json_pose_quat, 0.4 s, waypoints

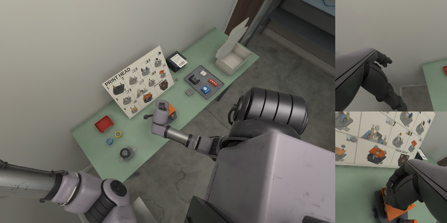R 366 -344 933, 0 1 -100, 43 -90 -1, 18, tips 14 29 124, 22 63 125, 5 61 125, -12 42 56, -28 40 51. L 607 140 1349, 0 0 -100, -100 0 0, 96, tips 15 12 123, 26 -105 124, 5 -106 125, -16 -106 122, -40 -102 103. Base. Head -66 68. Camera 183 -52 1764, 15 -34 -93, -92 -40 0
{"right": {"position": [0.366, -0.344, 0.933], "rotation": [0.003, -0.976, -0.218, 0.001], "gripper": 0.018, "thumb": [0.014, 0.029, 0.124], "index": [0.022, 0.063, 0.125], "middle": [0.005, 0.061, 0.125], "ring": [-0.012, 0.042, 0.056], "little": [-0.028, 0.040, 0.051]}, "left": {"position": [0.607, 0.140, 1.349], "rotation": [0.000, -0.707, 0.707, 0.000], "gripper": 0.096, "thumb": [0.015, 0.012, 0.123], "index": [0.026, -0.105, 0.124], "middle": [0.005, -0.106, 0.125], "ring": [-0.016, -0.106, 0.122], "little": [-0.040, -0.102, 0.103]}, "base": [0.000, 0.000, 0.000], "head": [-1.158, 1.185]}

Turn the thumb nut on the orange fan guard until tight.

{"right": {"position": [0.366, -0.344, 0.941], "rotation": [0.003, -0.835, -0.550, 0.004], "gripper": 0.026, "thumb": [0.014, 0.026, 0.124], "index": [0.022, 0.067, 0.125], "middle": [0.005, 0.068, 0.125], "ring": [-0.012, 0.041, 0.060], "little": [-0.028, 0.039, 0.054]}, "left": {"position": [0.606, 0.140, 1.349]}}
